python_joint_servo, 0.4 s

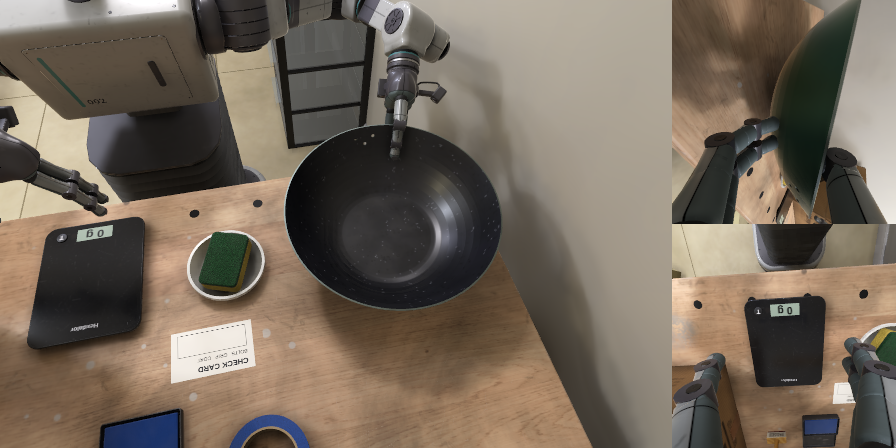R joints 111 30 -61 118 109 -115 4, 495 -65 786, 0 0 -100, 1 100 0, 126, tips 0 -75 146, 12 74 147, -12 74 147. L joints -50 39 80 128 -66 52 -39, 436 492 727, 84 -28 -47, 45 -14 88, 1, tips 0 6 144, 12 -13 146, -12 -13 146. Torso joints 121. Camera 913 272 1293, -52 12 -85, 21 98 2
right.servo_j([1.943, 0.523, -1.057, 2.064, 1.906, -2.013, 0.070])
right.gripper.move(0.126)
right.move_thumb(0.000, -0.075, 0.146)
right.move_index(0.012, 0.074, 0.147)
right.move_middle(-0.012, 0.074, 0.147)
left.servo_j([-0.872, 0.685, 1.398, 2.228, -1.143, 0.908, -0.683])
left.gripper.move(0.001)
left.move_thumb(0.000, 0.006, 0.144)
left.move_index(0.012, -0.013, 0.146)
left.move_middle(-0.012, -0.013, 0.146)
torso.move(0.121)

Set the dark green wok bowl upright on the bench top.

right.servo_j([1.956, 0.520, -1.046, 2.062, 1.919, -2.021, 0.078])
left.servo_j([-0.856, 0.678, 1.293, 2.230, -1.163, 0.801, -0.736])
left.gripper.move(0.000)
left.move_thumb(0.000, -0.012, 0.135)
left.move_index(0.012, 0.007, 0.137)
left.move_middle(-0.012, 0.006, 0.138)
torso.move(0.116)
